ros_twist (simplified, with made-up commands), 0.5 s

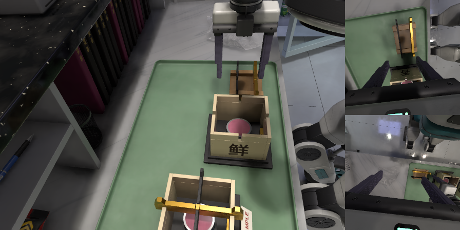R 318 -194 327, 0 0 -100, 0 100 0, 128. L 415 31 106, -1 3 -100, -100 -2 1, 88. Base. Camera 430 560 529, 21 -65 -73, -97 -20 -11

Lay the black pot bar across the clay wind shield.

right_twist: {linear: {x: 0.000, y: 0.000, z: 0.000}, angular: {x: 0.00, y: 0.00, z: 0.00}}
right_gripper: {position: 0.128}
left_twist: {linear: {x: 0.004, y: -0.115, z: -0.081}, angular: {x: -0.03, y: -0.01, z: -0.01}}
left_gripper: {position: 0.029}
cmd_vel: {linear: {x: 0.000, y: 0.000}, angular: {z: 0.000}}
